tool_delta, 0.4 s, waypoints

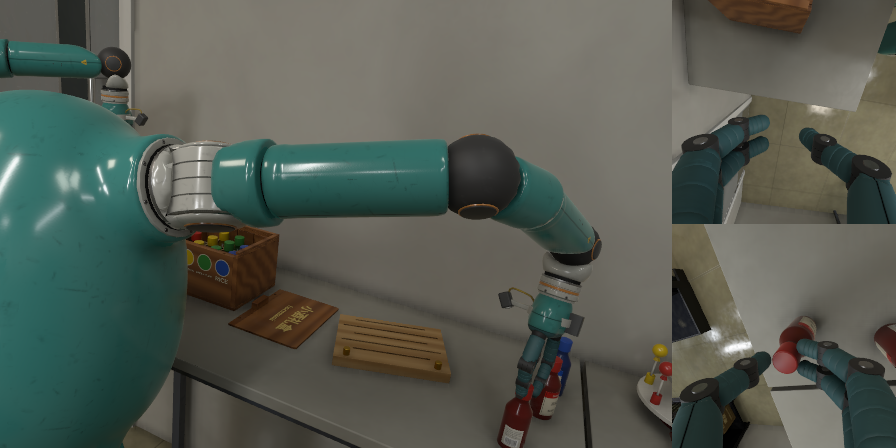R 352 427 649, -18 96 -23, 61 29 74, 24, tips 0 -21 145, 12 20 147, -12 20 147. L -505 271 1168, 1 100 0, -31 0 -95, 28, tips 0 23 145, 12 -22 147, -12 -22 146. Base. Camera 541, 4 29 96, 99 -12 0

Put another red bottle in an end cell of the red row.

R500501504500500500494t500505500i500494500m500495500 L500500500500500500501t500499500i500500500m500501500
